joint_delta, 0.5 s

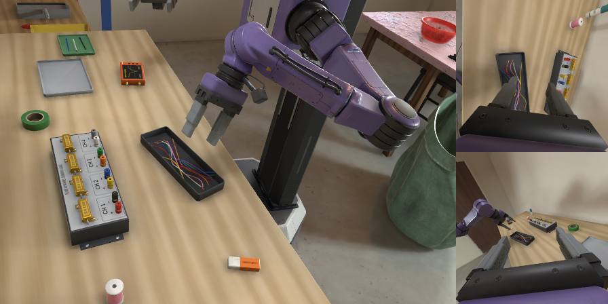R joints 133 62 35 132 70 -26 44, 445 -47 225, 32 94 -7, 93 -33 -15, 94. L joints -47 71 -125 142 20 114 97, 398 418 130, 44 30 -85, 86 13 49, 60. Torso joints 649. Camera 605 1040 630, -32 -71 -63, -95 28 16

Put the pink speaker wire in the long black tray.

L535527548479550563462500
